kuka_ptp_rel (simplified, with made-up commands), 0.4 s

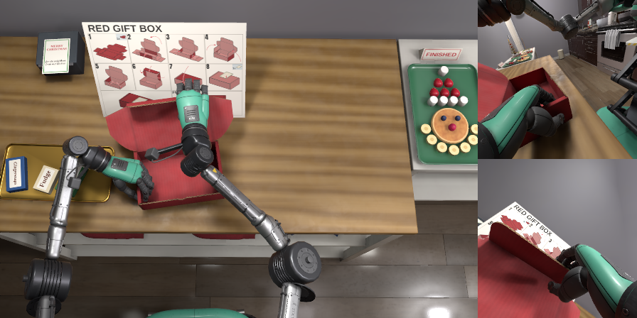R joints 72 20 -54 81 7 -55 51, 738 -51 1064, 61 4 -79, 78 8 61, 27, tips 15 26 124, 23 69 125, 4 66 124, -13 66 121, -28 66 109. L joints 63 14 -27 49 86 -107 -61, 523 96 896, -43 -19 -88, 1 98 -22, 2, tips 18 -43 121, 20 -62 126, 4 -59 124, -13 -56 122, -28 -56 109. Torso joints 241. Base. Camera 209 -161 2164, 31 -1 -95, -3 -100 0

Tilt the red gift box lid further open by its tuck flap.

R: PTP_REL {A1 3.75, A2 1.66, A3 3.26, A4 7.95, A5 6.55, A6 -10.78, A7 -4.33}
R: GRIP(30.6)
R: SET_index({index_x -0.4, index_y -1.1, index_z 0.1})
R: SET_middle({middle_x 0.0, middle_y 0.9, middle_z 0.0})
R: SET_ring({ring_x 0.5, ring_y 1.8, ring_z 0.2})
R: SET_little({little_x 0.2, little_y 1.2, little_z 0.0})
L: PTP_REL {A1 -0.16, A2 0.10, A3 0.06, A4 0.39, A5 0.05, A6 -0.02, A7 0.18}
L: GRIP(2.5)
L: SET_thumb({thumb_x 0.0, thumb_y 31.9, thumb_z 18.2})
L: SET_index({index_x 3.1, index_y -22.2, index_z 8.2})
L: SET_middle({middle_x -0.1, middle_y -10.2, middle_z 4.3})
L: SET_ring({ring_x -0.9, ring_y -4.5, ring_z 1.1})
L: SET_little({little_x -0.2, little_y -0.9, little_z 0.2})
